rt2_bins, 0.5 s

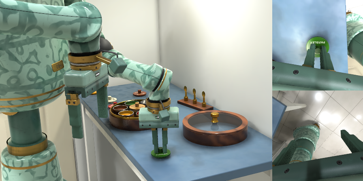R 386 -277 224, 0 0 -100, 0 -100 0, 110. L 432 42 23, 1 0 -100, -97 -26 -1, 13. Base. Camera 800 -1038 550, -36 89 -29, 93 36 -5

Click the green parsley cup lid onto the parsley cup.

0 128 128 128 128 128 128 0 97 170 169 129 129 132 254 128 128 128
